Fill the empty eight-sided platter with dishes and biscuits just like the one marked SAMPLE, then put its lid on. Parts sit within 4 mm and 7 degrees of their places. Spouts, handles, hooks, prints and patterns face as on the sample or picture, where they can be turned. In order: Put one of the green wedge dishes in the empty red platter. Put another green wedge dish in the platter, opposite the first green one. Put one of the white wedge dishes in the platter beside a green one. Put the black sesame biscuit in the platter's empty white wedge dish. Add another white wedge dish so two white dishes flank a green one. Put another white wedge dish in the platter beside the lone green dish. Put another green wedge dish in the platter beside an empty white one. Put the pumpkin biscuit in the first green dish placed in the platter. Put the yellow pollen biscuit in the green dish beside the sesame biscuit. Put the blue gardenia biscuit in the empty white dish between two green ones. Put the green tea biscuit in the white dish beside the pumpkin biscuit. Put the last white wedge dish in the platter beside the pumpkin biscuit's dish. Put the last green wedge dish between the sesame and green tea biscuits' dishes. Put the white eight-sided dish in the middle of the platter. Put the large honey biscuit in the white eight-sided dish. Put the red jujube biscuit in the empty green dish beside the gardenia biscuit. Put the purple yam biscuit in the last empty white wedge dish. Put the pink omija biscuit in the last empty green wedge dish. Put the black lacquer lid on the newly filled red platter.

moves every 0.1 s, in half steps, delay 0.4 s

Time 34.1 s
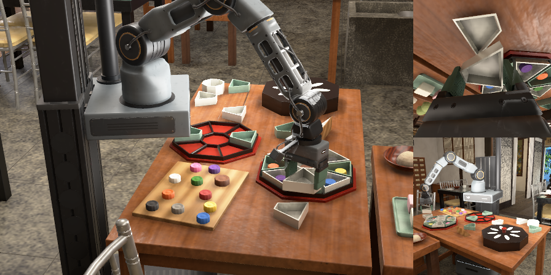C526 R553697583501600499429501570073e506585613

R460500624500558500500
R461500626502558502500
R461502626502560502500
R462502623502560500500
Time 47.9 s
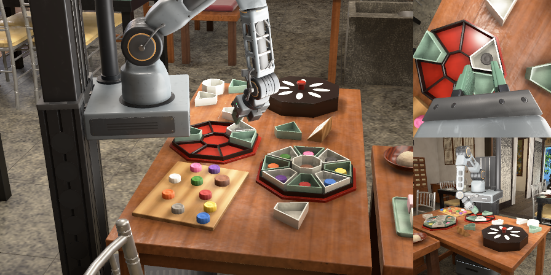C526 R520697682474577559591499542035e513578654

R534504369474528496500
R532504370473528498500
R532504370473528500500
R534504367473530500500
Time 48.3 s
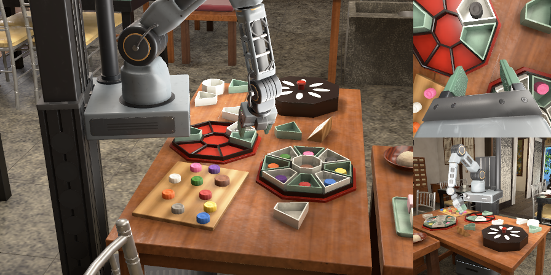C526 R527697655489586549598500521070e508573638

R533504365473530500500
R532504368474530502500
R532504370474528504500
R530502370475528506500
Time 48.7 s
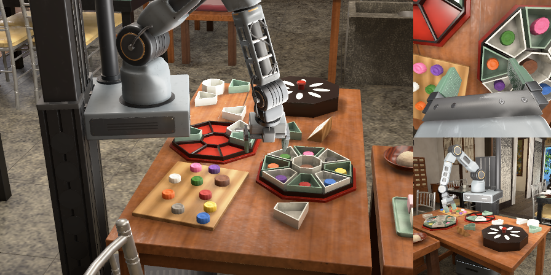C526 R535697627499594533600501500094e504573626

R529504375477528507500
R526510386479526507500
R518522416482520504500
R512530446488512503500
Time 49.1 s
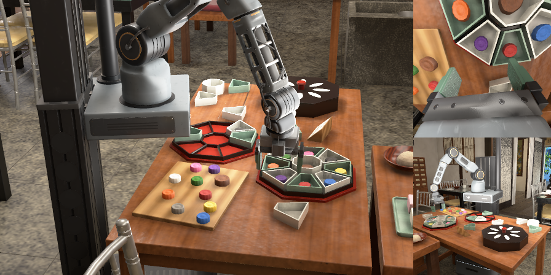C526 R541698599503599515598500479094e502576617

R506522474
R504512491498502500500
hold
hold
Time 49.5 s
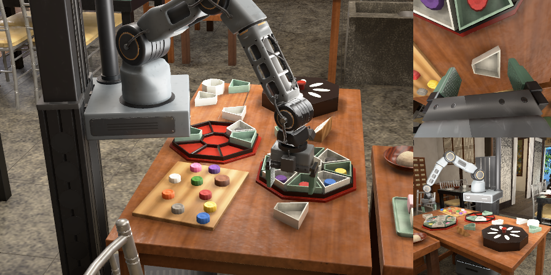C526 R546701577500600502593500462094e503584610

hold
hold
hold
R494502491498500500500
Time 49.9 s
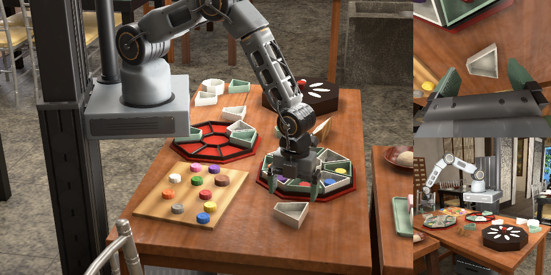C526 R547703575500600501592500461094e504587608

R488506484
R488514482
R491522486
R496530493500502500500
R500532498
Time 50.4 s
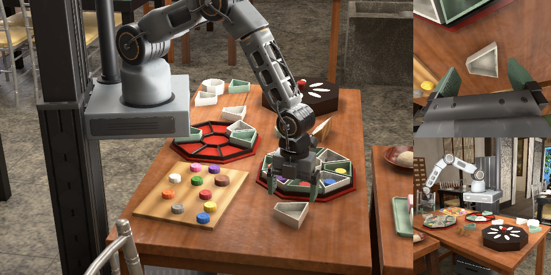C526 R546703574500600500592500461094e504587608

R500530500
R500526500498500500474
R500516498
R500508500
